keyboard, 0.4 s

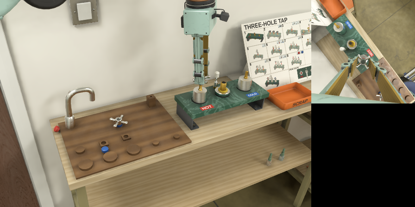R 162 537 950, 10 99 -3, -35 0 -94, 47. Camera 720, 0 57 82, 100 -1 0

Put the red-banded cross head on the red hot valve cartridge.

> f6 x20
